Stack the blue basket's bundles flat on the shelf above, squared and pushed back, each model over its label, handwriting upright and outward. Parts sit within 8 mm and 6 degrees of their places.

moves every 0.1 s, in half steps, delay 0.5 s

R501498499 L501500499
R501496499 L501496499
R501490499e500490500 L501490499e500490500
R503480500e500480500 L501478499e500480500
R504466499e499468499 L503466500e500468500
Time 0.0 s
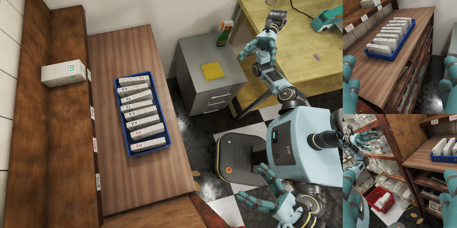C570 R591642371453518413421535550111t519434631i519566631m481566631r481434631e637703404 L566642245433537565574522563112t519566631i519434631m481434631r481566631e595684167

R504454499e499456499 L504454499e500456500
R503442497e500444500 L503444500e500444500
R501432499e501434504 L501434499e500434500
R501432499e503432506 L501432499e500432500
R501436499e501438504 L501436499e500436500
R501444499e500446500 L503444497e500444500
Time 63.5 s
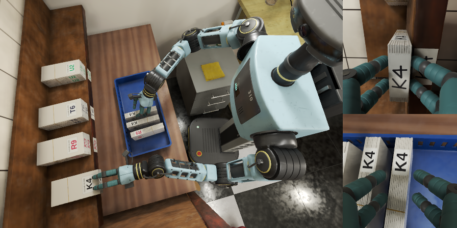C570 R455691326455583467460514591035t518474631i519525631m481525631r481474631e525652407 L431658242403497474497600500026t519521630i519479631m481478631r481521631e557682249

Ri500496500 L513456505502502496500r500499500
Rt500505500i500496500m500495500r500498500 L497460503500502497500
Rt501500500i500496500m500500501 L485474498
Ri500499500m500501500 L471488492
Rt500510497i500488496m500486495r500514496 L459496489
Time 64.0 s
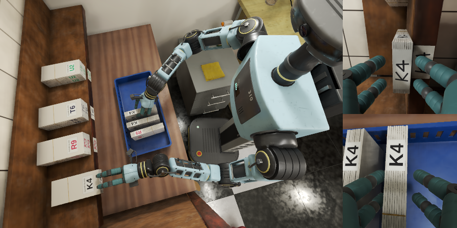C570 R456695327452583472470514594030t518477631i519524631m481523631r481476631e526655405 L436657244403498474498600500038t519528631i519473631m481473631r481528631e561682248

R503496500t500520492i500475489m500473488r500528489e496492501 L455496487
R501488499t500526487i500466481m500466481r500535482 L459498489
R503460500t500524489r500532484 L472498493
R501426501i500466481 L490498498
R501392501 L518494505
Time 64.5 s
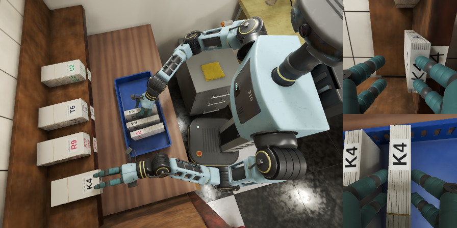C570 R456695327451583473472514595025t519479631i519520631m481521631r481476631e526655405 L434651244403500475500600500038t519528631i519473631m481473631r481527631e556681245

R503372500501496501500e470454500 L548490513497498500500
R506372500505486506500e473450509 L577486530487496501500
R513380502511470515500 L597484549473494503500
R518382505519444526500 L604484573450490508500e581524534
R525376507526420536500 L604484591429486512500e583520543
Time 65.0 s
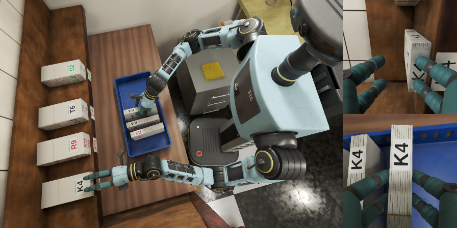C570 R456689327451583473472514595020t519483630i519519631m481518630r481481630e524652406 L427651242403500475500600500038t519528631i519473631m481473631r481527631e552679245

R529368508531402545500 L602486607413482515500e581514540
R532366508532392549500 L604486614403482516500
R534370507534388551500 L603486617399482518500
R535378505534386551500 L603484617399482518500
R534388504535386552500 L602484615399482518500
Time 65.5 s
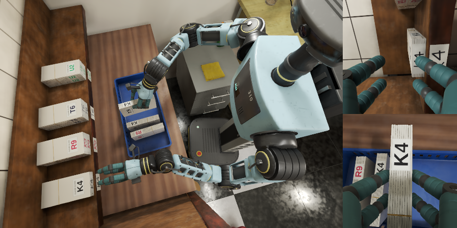C570 R458665327449581469454505589020t519483630i519519631m481518630r481481630e520641410 L443649250404494472499599483038t519528631i519473631m481473631r481527631e566683249

R534398501535386552500 L602486615399482518500
R533410500535386552500 L602486615397482519500
R531422498535386552500 L602486615397482519500
R531434495534386551500 L604486614397482519500
R531444493534386551500 L602486613399482518500
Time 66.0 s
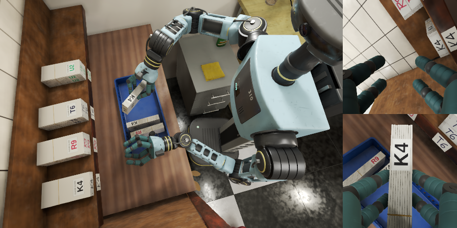C570 R464640329454573450412467533020t519483630i519519631m481518630r481481630e522630418 L463646272409467474496568427038t519528631i519473631m481473631r481527631e578684251

R533454491534388551500 L602484610399482518500
R533462491534388551500 L597484607403482516500
R531470490532396549500 L573478593417486514500
R527478491530406543500 L544474577436488513500e523500525
R521484494522432532500 L515474551459494508500e509504530
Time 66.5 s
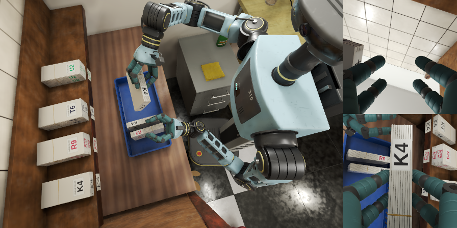C570 R470624329472574438434439456020t519483630i519519631m481518630r481481630e519624416 L482643295416446494504505400038t519528631i519473631m481473631r481527631e585683246

R513492496513456520500 L495476530
R509496497t499522490i501465481m501467482r501530485 L491484514
hold
hold
hold
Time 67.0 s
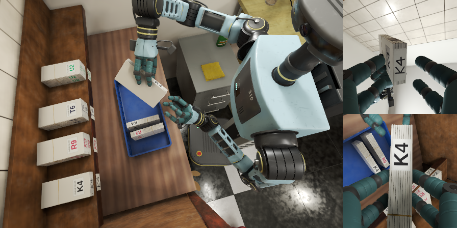C570 R476617327491581442503442418020t519483630i519519631m481518630r481481630e514619409 L497639315420442517516452414038t519528631i519473631m481473631r481527631e591682249

hold
Ri501465480m501467481r501530485
hold
hold
hold
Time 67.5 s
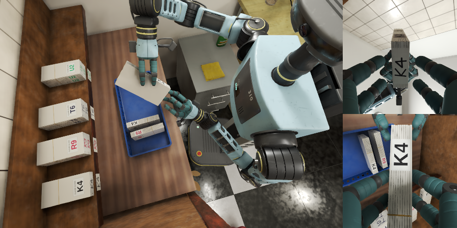C570 R478617327494583445518446418020t518483630i519519631m481518631r481481630e514618408 L495636318421443521517446417038t519528631i519473631m481473631r481527631e590683251

R503498497
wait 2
L496492501
L487484504500502497500t500496500i500505500m500505500r500495500
L473472509499502496500
L463464510499504496500t500496500i500505500m500505500
L469470507499502496500t500496500i500505500m500505500r500495500
R503496500 L480480505t500496500i500505500m500505500r500501500
L493490501t500496500i500505500m500505500r500501500
R504494499t500517494i501473487m501474488r501523490 L500492500t500501500i500501500m500501500r500499500
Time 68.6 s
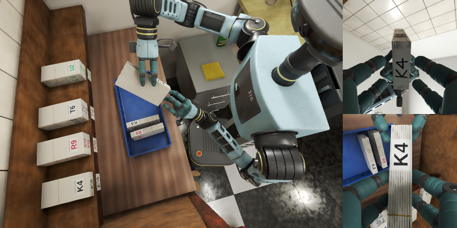C570 R478617327494583445517446418020t518483630i519519630m481518630r481481630e514618408 L493635318420443521516446417033t519525631i519476631m481476631r481524631e590683253

Rt500506498i500490497m500491497r500508497 L501492499t500492497i500513495m500513495r500485495
R503496497t500499500i500501500m500501500r500499500 L501492499t500483494i500526488m500526488r500472489
R503496497t500497500i500503500m500503500r500497500 L500492500t500476490i500534481m500534481r500465482
R503494500t500496500i500504500m500504500r500496500 Lt500478490
R507486504 L501494499
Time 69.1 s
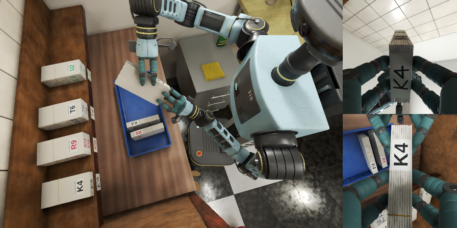C570 R478616327493583444517446418020t518483630i519519631m481518630r481481630e514618408 L489631319419445522514445418024t519521631i519481631m481481631r481522631e589683259

R514474515e503484509 L501494499
R524452532t500498500m500502500e511474520 Lt500479491
R532438544499502499500t500498500i500501500m500502500r500499501 L501496499e497500500
R528456539496514493500t500498500i500501500m500502500r500499501 L496500490508502500500e492506497
R516494523491530484500r500499501 L485504475520504498500
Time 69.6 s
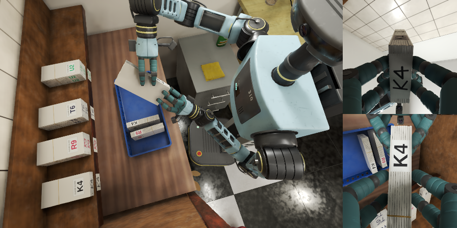C570 R478615327494583444517446418029t518478631i519523631m481522631r481477630e514617408 L489630320419445522514445418020t519519630i519482630m481482630r481519630e589683260

R499548501483556472500t500499500i500501500 L461510443546508493500
R485592484476578460500 L437518411570514490500
R478622474469596452500 L416522384592516488500
R476636468467606446500e541570544 L406524366607518485500e447504484
R474638467465610445500 L402524359614520484500e456502503
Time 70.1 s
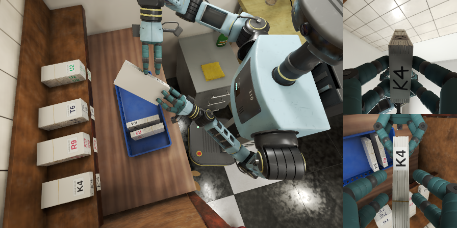C570 R482608334492581443507443418033t518475631i519525631m481525631r481475631e516614412 L488630318419445520513450414020t519519630i519482630m481482630r481519630e588683259

R474636467465610445500 L402526356615520483500
R473634465464610446500 L400526355615520483500
R470630462464612446500 L399528354615520483500
R467626459464612446500 L399526354618520483500
R465622459465612445500 L399526354618520483500
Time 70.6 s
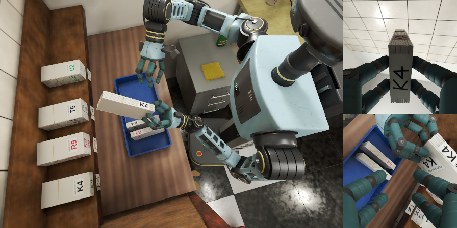C570 R477629329479575437446438444034t518475631i519525631m481525631r481475631e523627420 L472634297416446498500503400020t519519630i519482630m481482630r481519630e578684255

R465618459467612446500 L400526355617520484500
R462614459467612446500 L400526361614520484500
R460612458467612446500 L402524378601518485500
R460606458466608449500 L409522399585516486500
R467590465473594457500 L429516432558510492500
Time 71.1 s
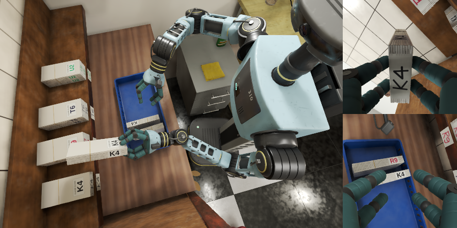C570 R470655322460572443409463516034t518475631i519525631m481525631r481475631e525639418 L451640267409468475492574433020t519519630i519482630m481482630r481519630e570685260

R475568474480574467500 L453510462534506496500
R486542485487548480500 L477504484
hold
L500498500
hold
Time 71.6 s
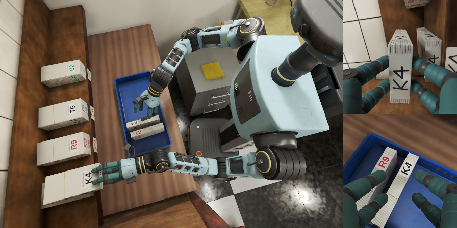C570 R461677314452578460440504580034t518475631i519525631m481525631r481475631e523653402 L432646244404494474496600493020t519519630i519482630m481482630r481519630e555681254

R501500499 L503498500500500500500
hold
hold
hold
R501504501 L503502503
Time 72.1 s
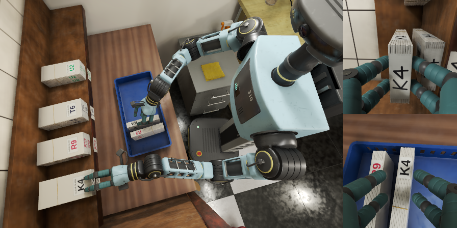C570 R460682312451580465458514590034t518475631i519525631m481525631r481475631e523656396 L429647242403497474497600499020t519519630i519482630m481482630r481519630e552680253

R503512503 L503508503500500500500
R503526503e503502503 L504518502501500499500
R503536503 L504524502502500496500t500484494i500526487m500527487r500474488
R500538506 L503522500t500495498i500510497m500510497r500491497
R501534510 L503514500t500501500i500499500m500499500r500501500
R498536515500502500500 Lt500503500i500497500m500497500r500503500
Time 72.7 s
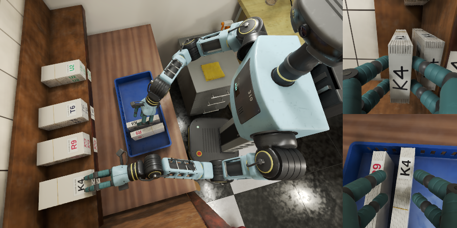C570 R459683312451580465458514590034t518475631i519525631m481525631r481475631e523657396 L429647242403497474497600499020t519519630i519482630m481482630r481519630e552680253

R498540518 L507500502t500504500i500495500m500495500r500504500
R501538516500510500500 L518498505t500506501i500492500m500493500r500506500
R504530507500518500500 L532496508t500507501i500494500r500506500
R508516500500522500500 L538490511t500503501r500503500
R510506496500522500500t500504500i500496500m500496500r500505500 L536484510
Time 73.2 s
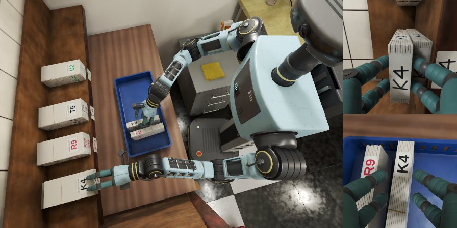C570 R459689313451580465458514590034t518475631i519525631m481525631r481475631e525658398 L429651242403499474499600500024t519521630i519481631m481480631r481521631e553681253

Rr500500501 L524470508
Rt500504500i500496500m500496500r500499500 L511460506e488496484
Rt500504500i500496500m500496500 L499462501e478492482
Rt500504500i500496500m500496500 L487474498e474490486
Rt500499500i500496500m500501500 L476488492500500500500
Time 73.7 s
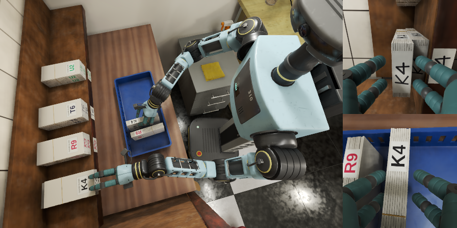C570 R459696315449580470467514593034t518475631i519525631m481525631r481475631e527661396 L433651243403499475499600500038t519528631i519473631m481473631r481527631e557682254

Rt500504499i500494498m500494498r500507498 L466494490
R501496501t500513495i500481492m500480492r500521493 L464498490
R501488501t500523491i500470485m500469485r500532486 L468498492
R501460501t500524489i500467482m500468483r500532484 L479498495
R503426500e479476501 L493498498
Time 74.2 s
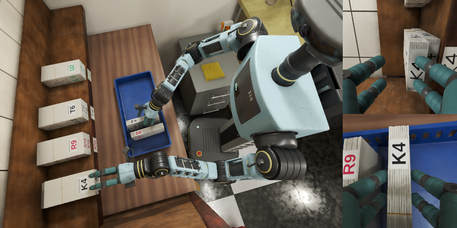C570 R460696315447580472471514595024t518480631i519520631m481521631r481475631e527661396 L434645244403499474499600500038t519527631i519473631m481473631r481527631e554681251

R501392499e469464499 L520494506
R501372499501498501500e462456497 L546490514497500500500
R500380500504488507500e467456503 L574488529489498500500
R498396504507472516500 L593488544473496500500
R496408507510448529500 L597492566452490501500
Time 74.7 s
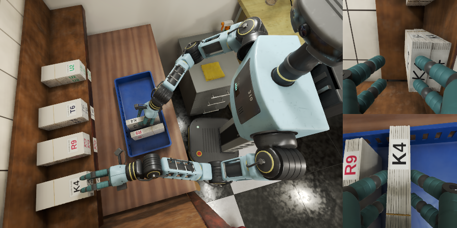C570 R460693315447580472471514595020t518481630i519518630m481518630r481481630e526660396 L427645242403499474499600500038t519527631i519473631m481473631r481527631e549679251

R491410511514426539500 L593496583432486503500
R488408511520410547500 L586498595416484504500
R490408512521402552500 L584500599409484505500e574510527
R490410512522400556500 L583500601404482505500e568506511
R492410512521398557500 L583502601404482505500e558502495
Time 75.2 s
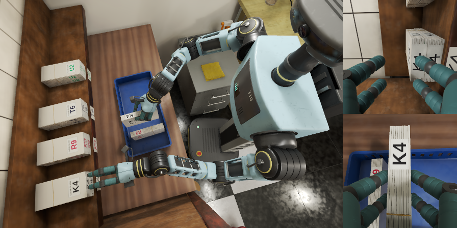C570 R459671315446578470463510592020t518481630i519518630m481518630r481481630e521652398 L438643247404498474500600492038t519527631i519473631m481473631r481527631e559683253

R497416511521398557500 L584502602404482505500
R501418513521398555500 L584502602404484505500
R504424513521398555500 L584502599404484505500
R508428512522398556500 L584502599402484506500
R514434512521396557500 L584502599402484506500
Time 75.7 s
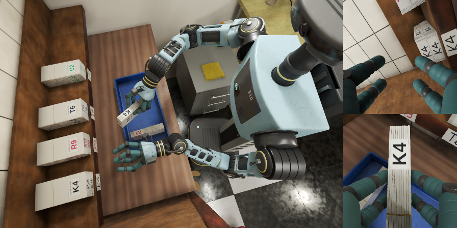C570 R457653316449566446418479553020t518481630i519518630m481518630r481481630e521643409 L455643265407480469502580439038t519527631i519473631m481473631r481527631e574685258

R519438509521396557500 L584500599402482506500
R524444511522396556500 L584500599402482506500
R529448511522396556500 L584500596403482508500
R534454510522396556500 L584500596405484507500
R536456510522398556500 L577500592409484505500
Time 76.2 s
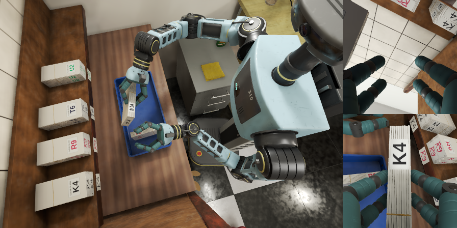C570 R458638318471561426419444486020t518481630i519518630m481518630r481481630e519636412 L471643285411460479511526404038t519527631i519473631m481473631r481527631e582684253

R538462508521404552500 L555492580422486504500e536494518
R535466508520414545500 L529486563440490504500e524498529
R525478507514438533500 L504482543462494503500
R517486503509460522500 L489484524480498502500
L488488508
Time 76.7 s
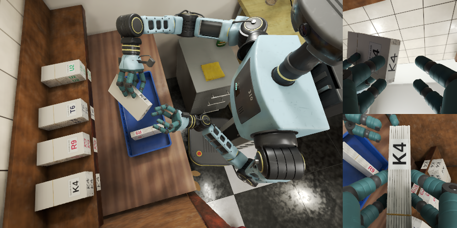C570 R463628321501566425475428436020t518481630i519518630m481518630r481481630e513628404 L487643305413450498523463410038t519527631i519473631m481473631r481527631e589683252

R506496500503492506500
L500496500
hold
hold
hold
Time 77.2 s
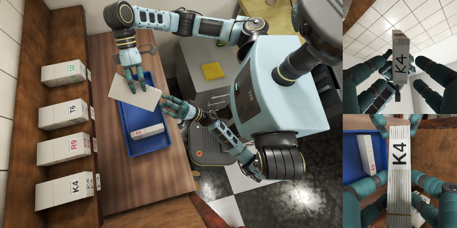C570 R469623323516576437526435429020t518481630i519518630m481518630r481481630e510622398 L491640315414450510528436428038t519527631i519473631m481473631r481527631e591683257

L494494503
L484488504499500499500t500495500i500505500m500505500r500496500
L470480506
L463474507t500495500m500505500r500496500
R501498499 L467476506499500499500t500495500i500505500m500505500r500496500
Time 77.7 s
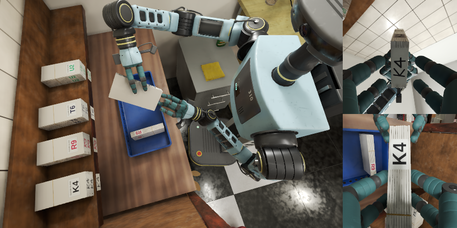C570 R469623323516577438529436429020t518481630i519518630m481518630r481481630e510621398 L490640315414450510528436429038t519527631i519473631m481473631r481527631e591683257

R501496499 L481482504t500495500m500505500r500496500
L493490501t500495500i500504500m500505500r500496500
R506496497t500517493i500474487m500475488r500523489 L499492499t500501500i500499500m500499500r500496500
R506496497t500506498i500491497m500491497r500508497 L501492499t500499499i500502499m500502499r500499500
R506496497t500499500i500501500m500501500r500499500 L500492500t500490497i500515495m500516495r500487496
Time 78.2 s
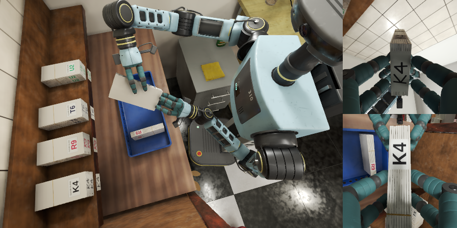C570 R469623323516577438529436429020t518481630i519518630m481518630r481481630e510621398 L484636317413451511528435429027t519521631i519478631m481478631r481523631e588683263

R504494499t500497500i500503500m500503500r500497500 L500492500t500480492i500528487m500529487r500474488
R504494499t500497500i500503500m500504500r500497500 L500492500t500475488i500535481m500535480r500466481
R505486506 L501492499t500476489m500534481
R508476517 Lr500467482
R513456540t500498500i500503500m500502500
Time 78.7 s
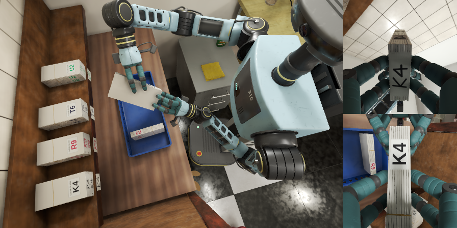C570 R469622323516577438529436429023t518480630i519519630m481519630r481480630e510621398 L483635317413452511528435429023t519519631i519480631m481481631r481520631e588683264

R516444556501502499500t500498501m500502501r500498501e510470531 L503498497
R514458550497514494500t500498501m500502501e513486534 L496498490508502500500
R512488530493528487500r500498501e516506540 L487500477521504499500
R504534499488552476500t500499500i500501500m500501500 L465502445548510499500
R501572477483572464500 L444504416575514498500e453510476
